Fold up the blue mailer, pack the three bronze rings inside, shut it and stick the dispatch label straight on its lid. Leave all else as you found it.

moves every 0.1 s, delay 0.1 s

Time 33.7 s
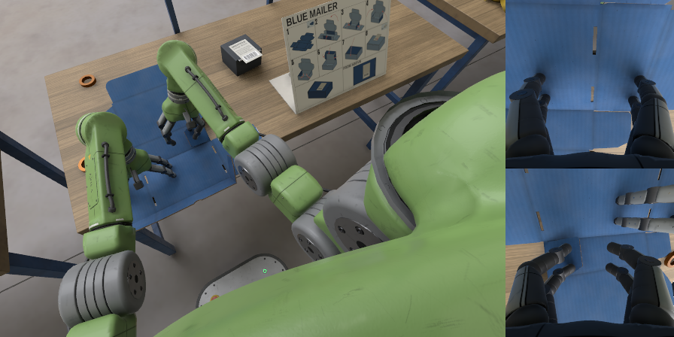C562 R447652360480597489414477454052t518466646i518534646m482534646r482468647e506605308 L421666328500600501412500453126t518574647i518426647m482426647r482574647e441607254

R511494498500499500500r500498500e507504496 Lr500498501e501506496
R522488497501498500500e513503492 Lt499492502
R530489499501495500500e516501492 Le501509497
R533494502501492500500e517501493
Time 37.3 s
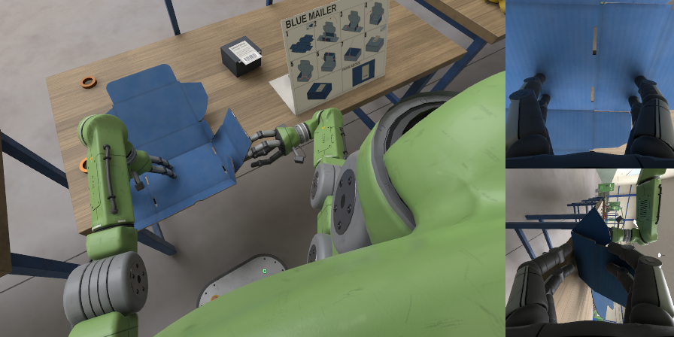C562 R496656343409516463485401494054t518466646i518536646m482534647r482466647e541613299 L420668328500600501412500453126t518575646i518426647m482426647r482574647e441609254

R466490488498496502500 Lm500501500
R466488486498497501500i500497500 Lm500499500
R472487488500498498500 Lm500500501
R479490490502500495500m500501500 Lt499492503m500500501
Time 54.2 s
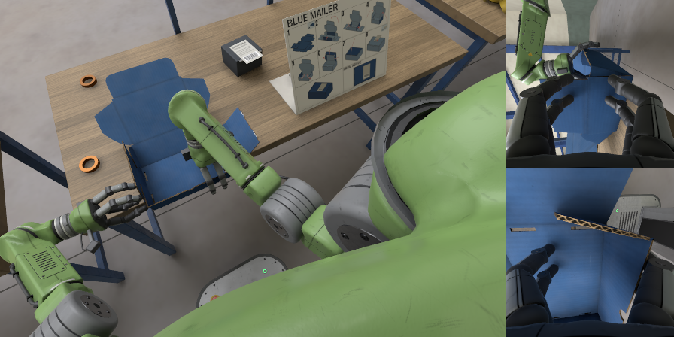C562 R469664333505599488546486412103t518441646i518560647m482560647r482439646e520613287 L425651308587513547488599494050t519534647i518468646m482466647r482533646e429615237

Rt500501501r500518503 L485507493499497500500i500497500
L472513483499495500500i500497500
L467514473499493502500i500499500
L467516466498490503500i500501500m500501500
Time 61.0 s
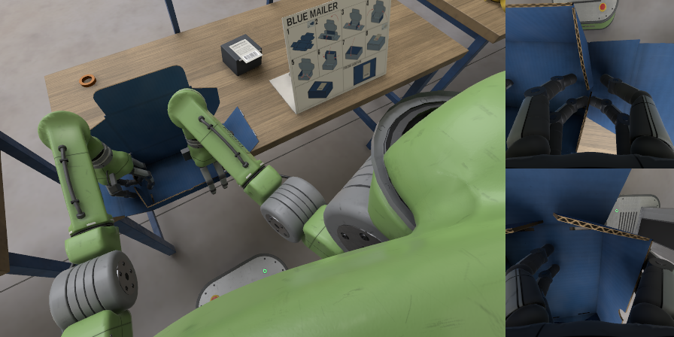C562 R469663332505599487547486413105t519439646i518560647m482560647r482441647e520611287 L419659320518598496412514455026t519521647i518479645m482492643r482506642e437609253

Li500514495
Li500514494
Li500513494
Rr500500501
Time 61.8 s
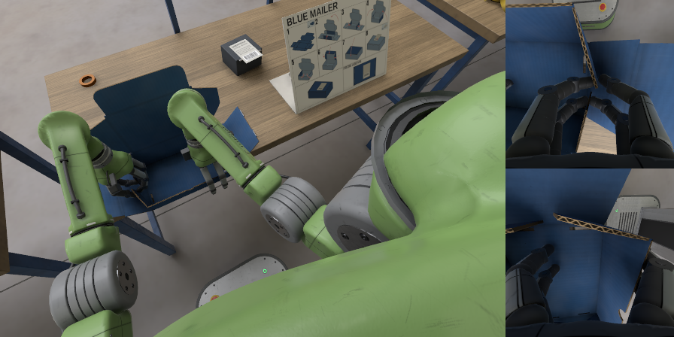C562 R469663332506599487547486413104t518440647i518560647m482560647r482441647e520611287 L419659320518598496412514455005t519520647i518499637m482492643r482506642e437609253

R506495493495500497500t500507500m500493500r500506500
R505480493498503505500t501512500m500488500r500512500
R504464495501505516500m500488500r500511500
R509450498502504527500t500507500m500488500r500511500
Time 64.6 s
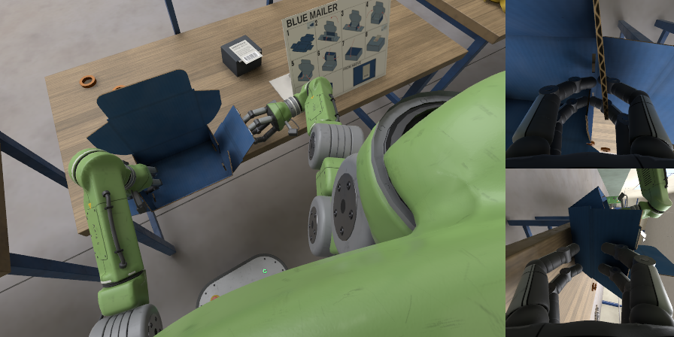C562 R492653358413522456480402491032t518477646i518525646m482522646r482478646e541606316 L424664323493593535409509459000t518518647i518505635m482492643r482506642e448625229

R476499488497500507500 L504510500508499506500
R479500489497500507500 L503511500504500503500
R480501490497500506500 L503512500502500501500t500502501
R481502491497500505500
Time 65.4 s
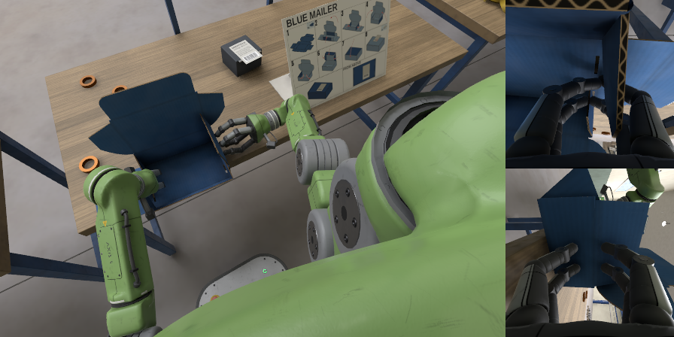C562 R478653352411512456490401494034t518475646i518525647m482526647r482476646e535611311 L425664323492589544409511461000t518519645i518508633m482492643r482507643e449627224

R490504495506500486500 L500512500507507487500
R492505495504499490500 L500512500505504490500
Rm500499500
R494503496500499498500r500496502
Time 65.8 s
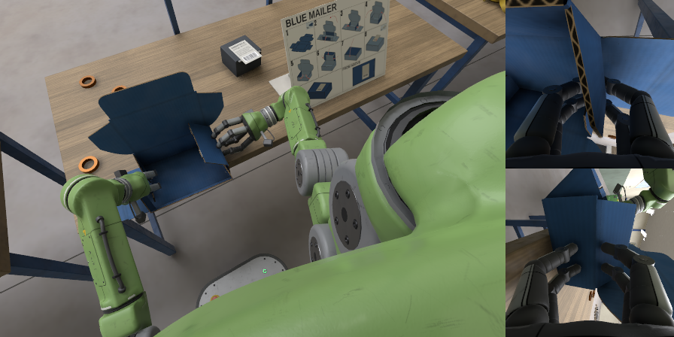C562 R477653351413526458477403488034t518475646i518525646m482526647r482477645e535610306 L424664323504587549408522467000t518517645i518507633m482492643r482507643e449627224

Re498526491
Rr500495503e498526492 Lt501502502
Ri500501501m500498501r500495503
Rr500494503
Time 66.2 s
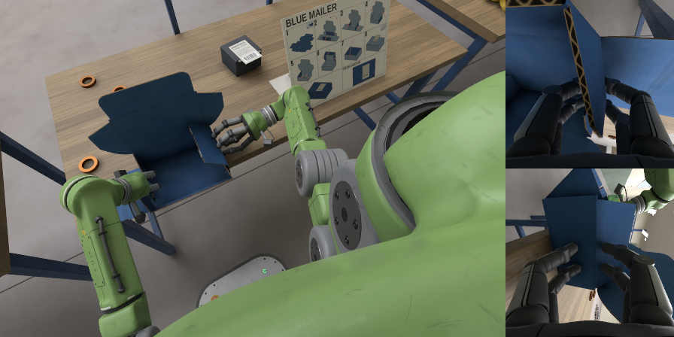C562 R477653351413526458477404488034t518475646i518525646m482526646r482477645e535610306 L424664323504587549408522467000t518517645i518507633m482492643r482507643e449627224

Rr500494503
R495504497
R499504498499501499500i500499500r500493503 L502511501501501497500
R501503499m500498500 L502509500499501497500
R501502499r500494502e501504497 L502506500497501498500
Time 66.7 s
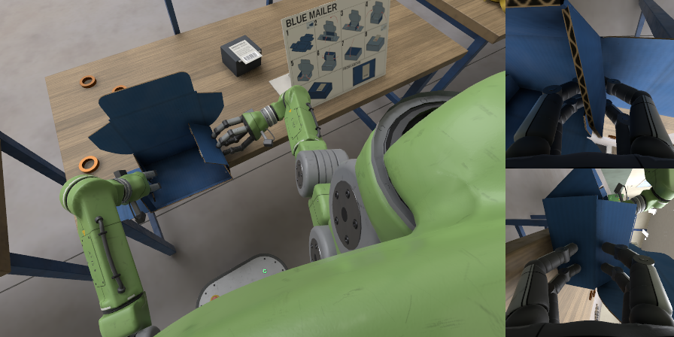C562 R477653351412526460476403489036t518475646i518526647m482527648r482473648e535611305 L424664323505587548408523468000t518517644i518507633m482492643r482507643e449627225

R500502499500500499500r500502499 L501503499495500498500
Ri500498499m500496499r500504498 L501500498494500498500
Ri500497499m500495499 L500499498495501499500
Ri500496499m500494498 L500499498t501501501
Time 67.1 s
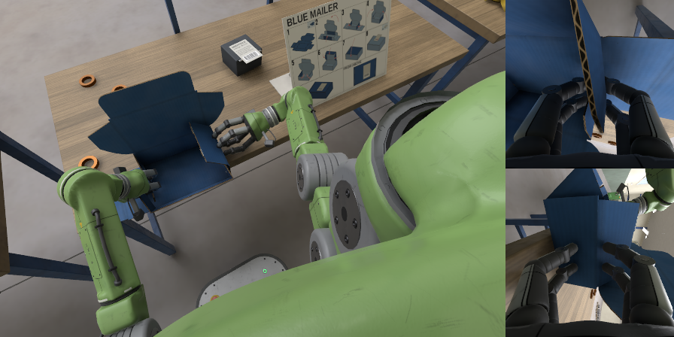C562 R478653351412526460476403489037t518475646i518528647m482528648r482473647e536611303 L425663322506591541408521466000t518518646i518507633m482492643r482506642e448625227

hold
Ri500495499m500493498r500501500
L500500499500500500500
hold
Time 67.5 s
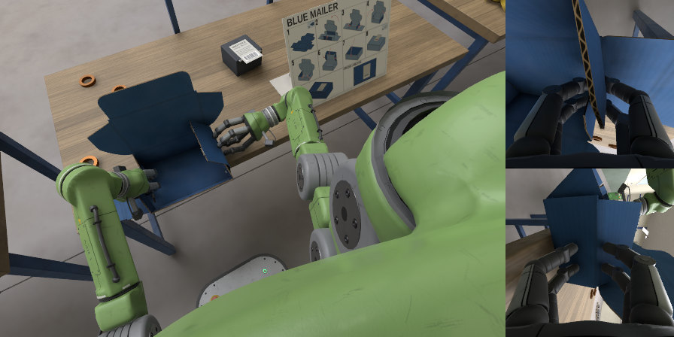C562 R478653351412526460476403489036t518475646i518527647m482526646r482474647e536611303 L425663322506591540408521466000t519518646i518507633m482492643r482507642e448625228

Ri500495499
Ri500494499m500494499 Lt500516500i500491507
Lt500517501i500487508
Lt500518500i500487507
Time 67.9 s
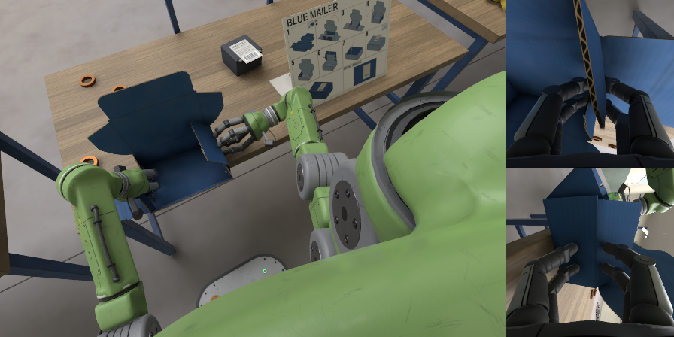C562 R478653351412526460476403489035t518475646i518526646m482525646r482475647e536611303 L425663322506591540408521466003t519522646i518503637m482492643r482507642e448625228

Lt500522500i500487506
Ri500497500m500501500 L500501499t500524500i500491505
Ri500498500m500501501 Lt500527499i500493504
R500500499500500500500i500500501m500502501 Lt500527498i500496503
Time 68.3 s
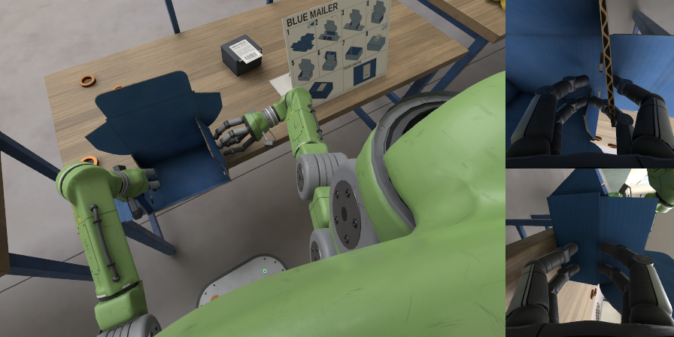C562 R478653351412526460476404489031t518475646i518522646m482522646r482475647e536611303 L425662322506592540408521466036t519541646i518489644m482492643r482507643e448625228

Rm500502501
Ri500501500m500503501
Ri500501500
Ri500502500m500503501
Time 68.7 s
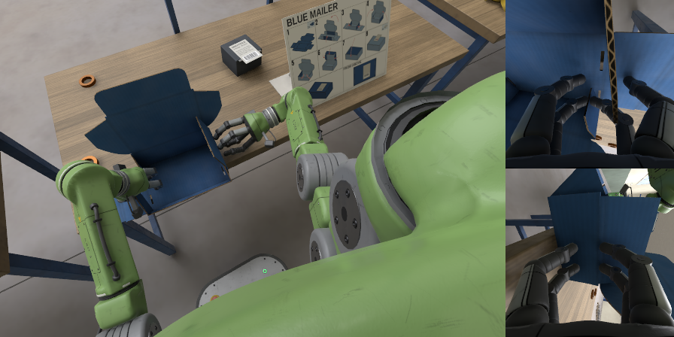C562 R478654351412526460476403489032t518475646i518523647m482523646r482475647e536611303 L425662322505592539408520466056t518558644i518486647m482492643r482507643e448625228

Rm500504500
hold
Ri500501500 L500504498498501497500
Rm500503501 L499503498492501495500
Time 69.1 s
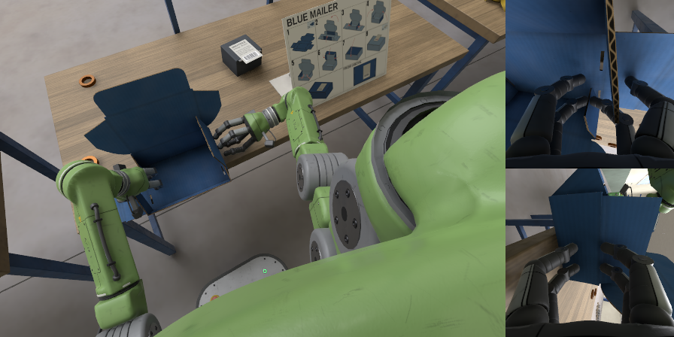C562 R478654351412526460476404489033t518475646i518524647m482525646r482475647e536611303 L425662322505592540408520466057t518559644i518486647m482492643r482507643e448625228

L498501498486501493500
L498499499482500491500t501503500
L498497501479500490500t500499501
L498496501477500490500
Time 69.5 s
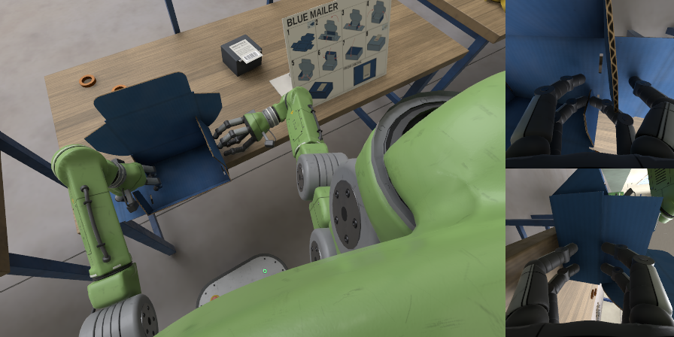C562 R478653351412526460476404489034t518475646i518525647m482525647r482475647e536611303 L425662322514597519410521461063t519565644i518486647m482492643r482507642e442617242

L498495501478501491500
Rm500501501 L498496501482501493500
L498498500487500495500r500488495
hold
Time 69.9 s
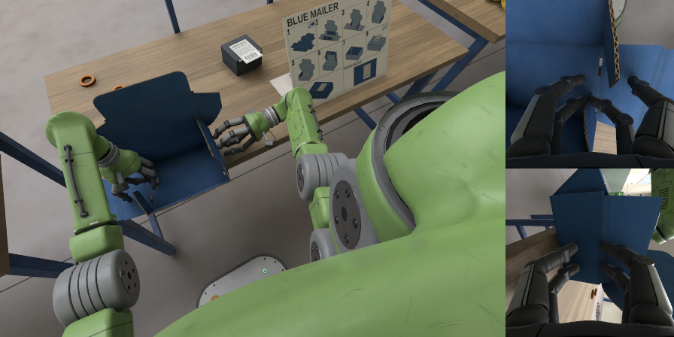C562 R478654350412526460476404489034t518475646i518525647m482526647r482475647e536611303 L424660322525596491412519456061t518563645i518486647m482492643r482506642e437606256

Rm500501500 L500500498498500499500
hold
hold
Lt500495501i500501500
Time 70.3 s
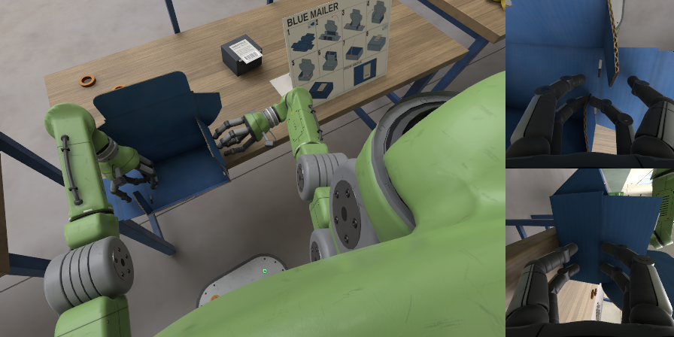C562 R478653350412526460476404489034t518475646i518525647m482525647r482475647e536611303 L424660322527596488413519455061t518563645i518486647m482492643r482506642e436605258

Lt500473502i500514494
Lt500478503
Lt500472498i500514494
Lt500475497i500510494
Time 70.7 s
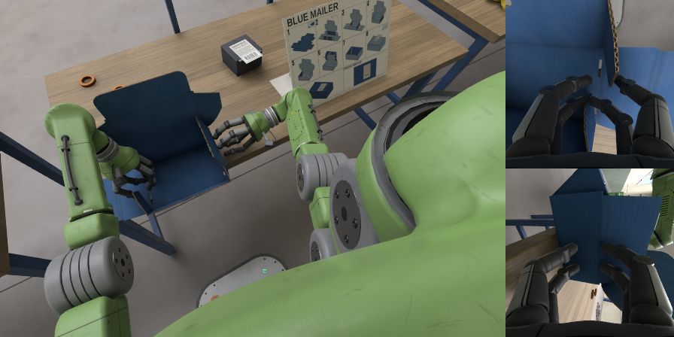C562 R478654350412526460476404489034t518475646i518525647m482525647r482475647e536611303 L424660322527596488413519455023t518538647i518499641m482492643r482506642e436605257

Lt500477496i500508494
Lt500481497
Lt500482496i500505495
Lt500483496i500508494
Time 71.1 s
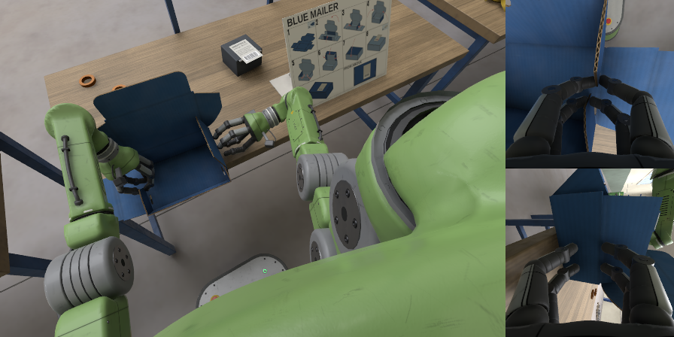C562 R478653350412526460476404489034t518475646i518525647m482525647r482475647e536611303 L424660321527596488413519455000t518518645i518502638m482492643r482506642e436605257

Lt500482496i500512492
hold
hold
hold
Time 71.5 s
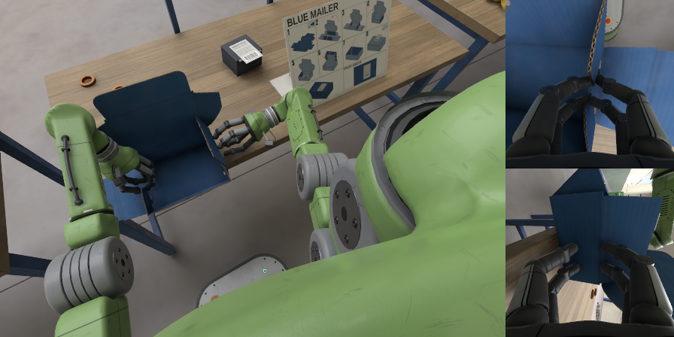C562 R478653351412526460476404489034t518475646i518525647m482525647r482475647e536611303 L424660322526596488412519455000t518514647i518498640m482492643r482506642e436605257

R500499497m500501500 L501501500504500502500i500514492
R501499495 L500502500508500504500
R502500494 L501503500512500506500i500514491
R502500495 L501505500515500508500
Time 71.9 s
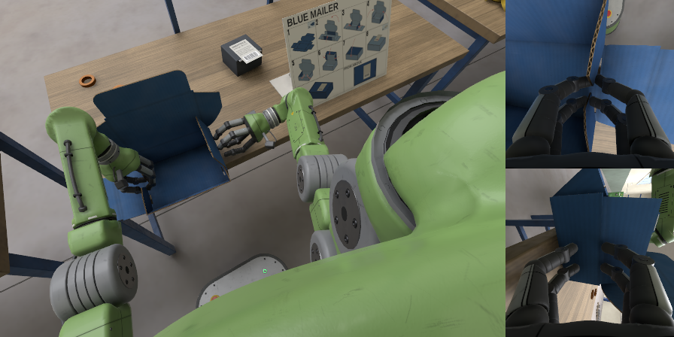C562 R479653350412526460476404489034t518475646i518525647m482525646r482475647e536611302 L424660322522597495412518457000t518513647i518497640m482492643r482506642e437608255

L501507499518500510500
L501508499520500511500
R499500499 L502509499520500512500
L502510498520499512500
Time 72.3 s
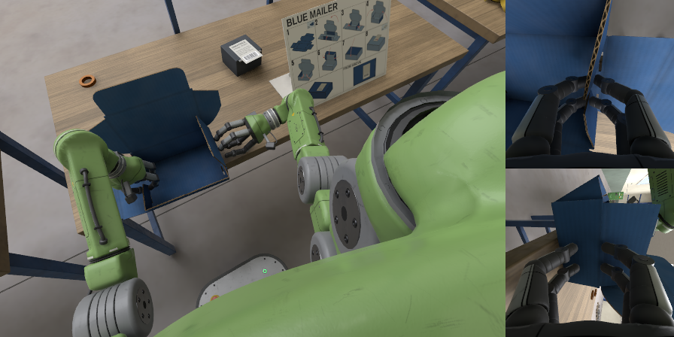C562 R479654349412526460476404489034t518475646i518525647m482525646r482475647e536611302 L424662323506597523409515462000t518511646i518496641m482491643r482506642e445620238

L502510497520499510500
R499499499 L502510497518500508500
R498498498499500503500 L501509497513501505500
R497498498497500506500 L500508497507501501500
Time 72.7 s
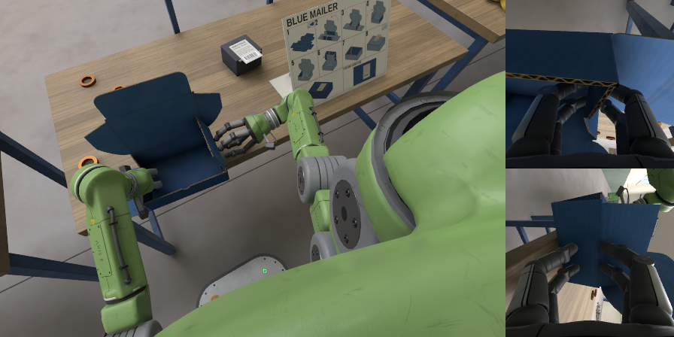C562 R479653349412526460476403489034t518475646i518525647m482525646r482475647e536611302 L425663324495589545407513464000t518510646i518496641m482492643r482507643e449626226

R497498498496501507500e500508502 L500510498503501499500i500514492e502502493
R496499499497501506500 L500510499501502498500t500491497
R495501498501500499500m500503501 L501510499t500490496
R495502498505500491500 L501510499
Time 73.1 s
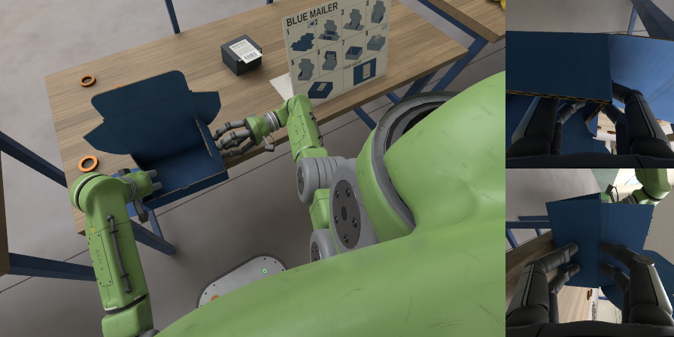C562 R478652349410517460485401494034t518475646i518525646m482524646r482475647e536613303 L424663324496587548407515466000t518509645i518495641m482492643r482507643e450627223

R495502498504500491500
hold
Ri500501501
Rm500505502
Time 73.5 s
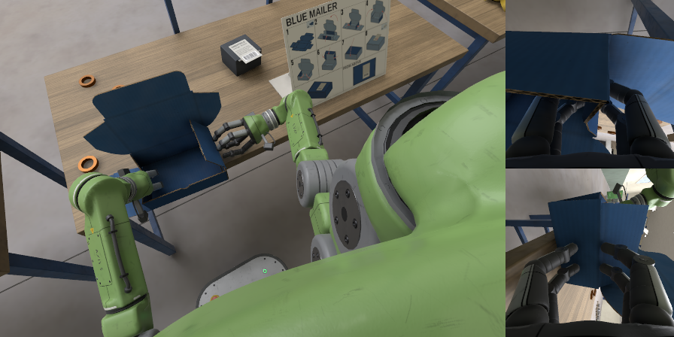C562 R477653349412525461477403490033t518475646i518524646m482523646r482475647e535613301 L424663324496588548407514466000t518509645i518495641m482492643r482507643e450627223

hold
hold
Ri500502502m500506502
hold
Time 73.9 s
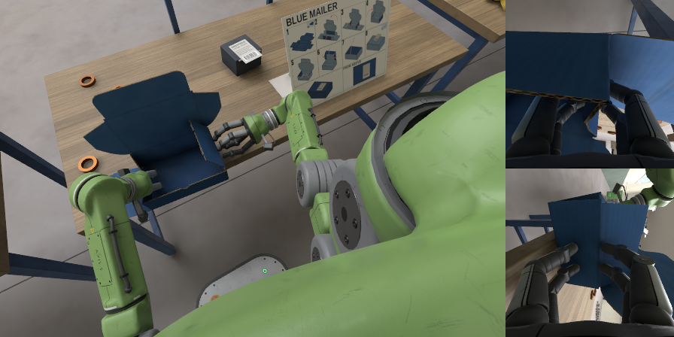C562 R477653349412525461477403490034t518475646i518524646m482524646r482475647e535613301 L424663324496588548407514466000t518509645i518495641m482492643r482507643e450627223

hold
Rm500506502
R495502497501500498500
R493505496502500495500
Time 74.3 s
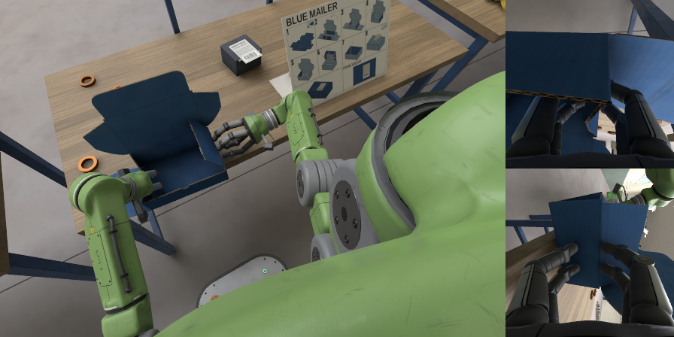C562 R477653349412526461477403490035t518475646i518526647m482525646r482475647e535613301 L424663324496588548407514466000t518509645i518495641m482492643r482507643e450627223

R490509495504500491500
R489509495505500489500
R490507495505500488500i500499501
R491507495505500487500i500497501
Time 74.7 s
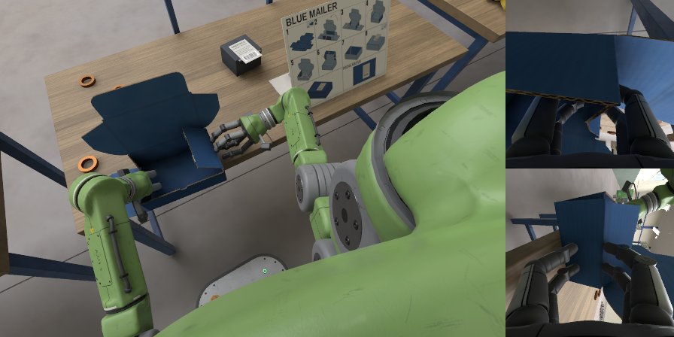C562 R476655349415538463466407485038t518475646i518529647m482528647r482475647e534613298 L423663324496588548407514466000t517509645i518495641m482492643r482508643e450627223

R491508494506500486500i500495501m500502501
R490509494506500485500m500501501
R490510493506500483500i500492500m500499501
R489510493508500481500i500490500m500497501 Lr500490495
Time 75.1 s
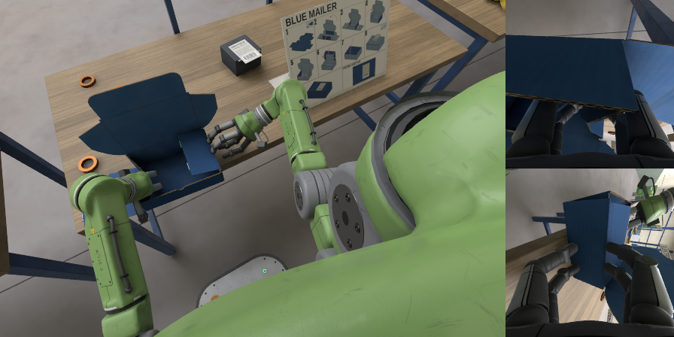C562 R475655349423554467451416478041t518475646i518532648m482531647r482475647e533612294 L424663324496588548407514467000t517510645i518495641m482495642r482505642e449627223

R489510493509499478500i500488499m500496501 Li500512494m500511494r500489494
R488514492509499476500i500487499m500495502 Lt501491497
R487517491509499473500i500485499
R488522491509499471500i500482498m500496503 Lm500511494
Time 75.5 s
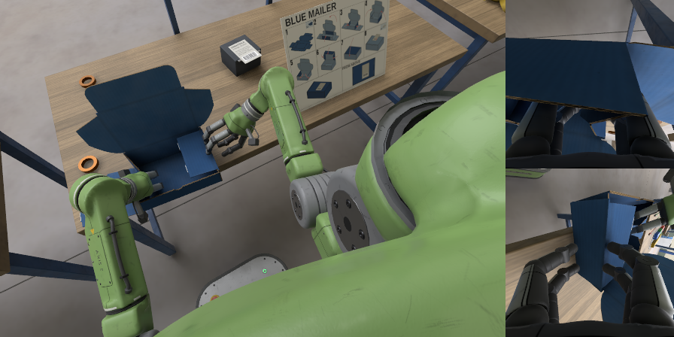C562 R473653349439576476431435468043t518475646i518533648m482527645r482475647e530609291 L423664324496587548407514467000t516510645i518495641m482496641r482505642e449627224

R487529491510500470500i500481498m500497503 Lr500489494
R496502503500500499500i500480498m500498504 L497503503500500499500
R498505504496500506500i500480499 L496503503
Ri500482497m500502503
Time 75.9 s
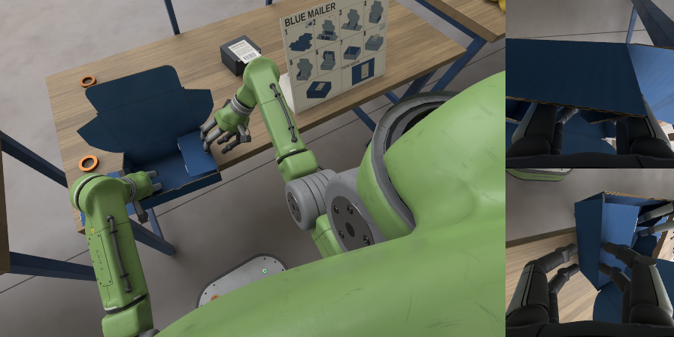C562 R473651350443579477428439467036t518475646i518527648m482522648r482475647e531607291 L424663324496587548407514467000t516509645i518495641m482495641r482506642e450627223

Rm500503502
Rm500505501 L500503499500500500500
Rm500506501
Ri500484496m500507501 L500505500
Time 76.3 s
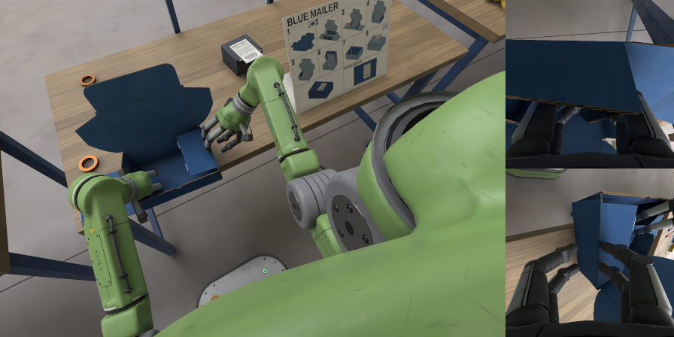C562 R473650350445581478427441466035t518475646i518526648m482521648r482475647e531607290 L424663324496587548406514468000t516509645i518495641m482495641r482506642e450627223

Rm500508501 L500507500
Ri500484495m500508500 L500510499
R500506498m500509500 L500512499
R499504497m500510500e500507498 L501513500e501502498
R497503497m500511500e499507498
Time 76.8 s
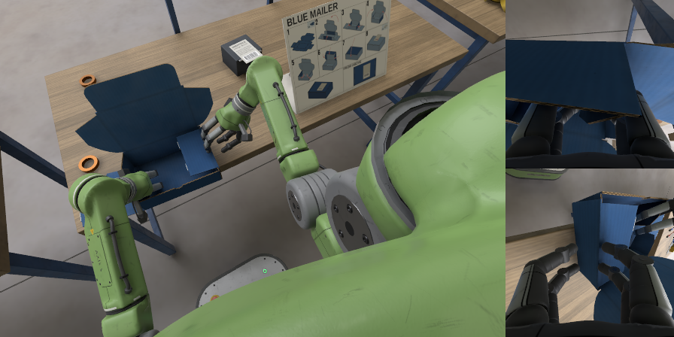C562 R473651350446581478426441466035t518475646i518526647m482521647r482475647e530608291 L424664324496587549406514468000t516508645i518494641m482495641r482506642e450627223

R495503497m500511501e499508498 Le501501498
R495504497m500501500e499507498 Le501500498
R495505497i500492498m500496500e499507498 Le501500497
R495505497i500495499m500495500e499507498 Le501500497
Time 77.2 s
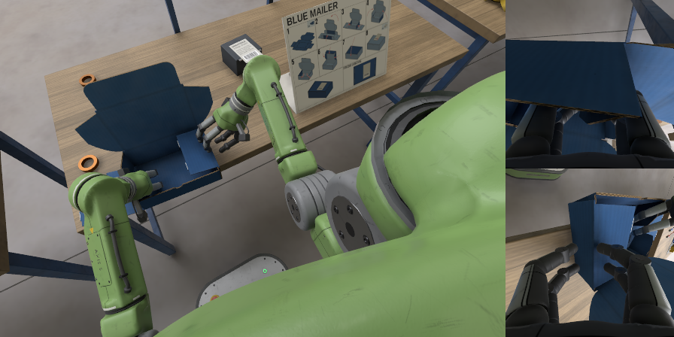C562 R471649349446581478426442466026t518475646i518517644m482530647r482475647e530609291 L424663324496587549406514468000t516508645i518494641m482495641r482506642e450625223

R496506498i500497501
Ri500501502m500498500
Ri500503503
Ri500506504
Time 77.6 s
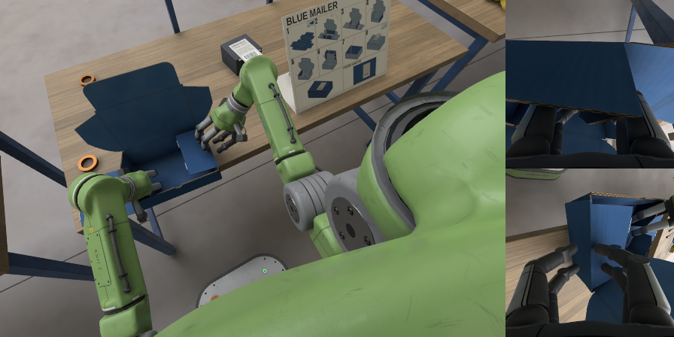C562 R470649348446581478426442466024t518475646i518515643m482525647r482475647e529610291 L424663324496587548406513468000t516509645i518494641m482495641r482506642e450625223

R499506499500500499500i500508505
R498506498496500497500i500510505
R497506498491500495500i500511505
R496506499487501493500i500509504
R496504499486501493500i500506502
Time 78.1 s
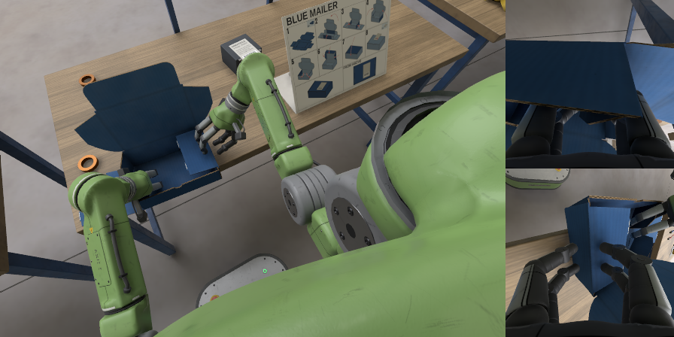C562 R470649348449581471424442471033t518475646i518524648m482526647r482475647e528608293 L424663324496587549406513468000t516509645i518494641m482495641r482506642e450625223

R495505498489500494500i500500499m500499500
R494506498493500496500
R493508497499500498500i500498498m500499501
R493509496505500500500
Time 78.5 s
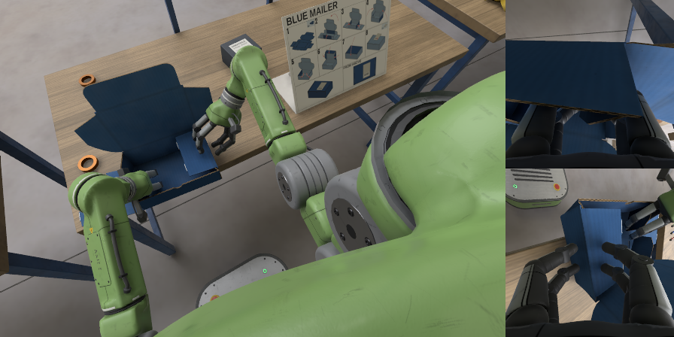C562 R468649347453579462421443479035t518475646i518526647m482525645r482475647e525604300 L424663324496587548406513468000t516509645i518494641m482495641r482506642e450625223

R495511496510499503500m500499502
R496513497512499504500
R497512498509499503500
R498510499
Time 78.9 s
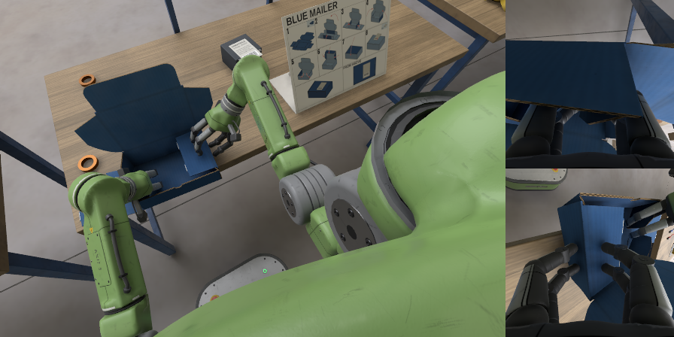C562 R467651347447581475425441469035t518475646i518526646m482527646r482475647e528610292 L423663324496587549406513468000t516509645i518494641m482495641r482506642e450625223

R498509499500500498500m500497502
Rm500496501
Ri500498501
Rm500495500
R499509499m500494500
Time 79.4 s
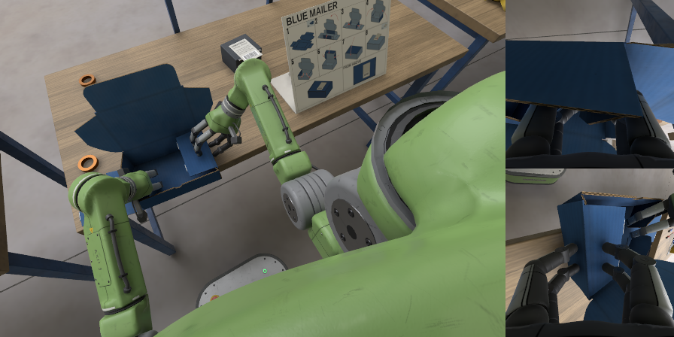C562 R467651347446581475426441469035t518475646i518526646m482528647r482475647e528610292 L423663324496587549406513468000t516509645i518494641m482495641r482506642e450625223

R500511499500500497500
R501513499501500496500i500497500m500493500
R502515498502500496500
R502516498502500495500m500491499
R501519497i500494500m500490498
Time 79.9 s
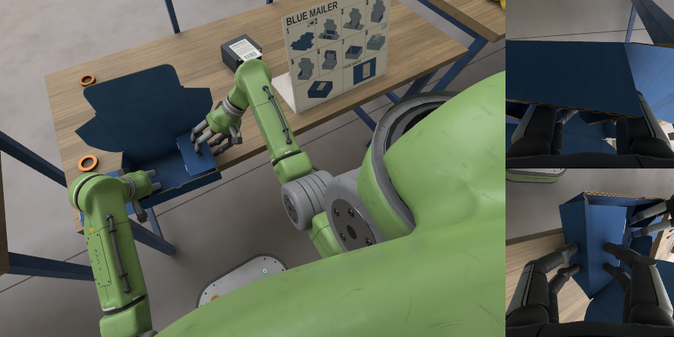C562 R467651347446581478425442467038t518475646i518529647m482530648r482475647e529611291 L424663324496587549406514468000t516509645i518494641m482495641r482506642e450625223

R500521497i500492500m500488498
R500523497i500491500m500486497
R500524497i500489500m500485497
R498502502500500500500i500487501m500483497 L498502502500500500500
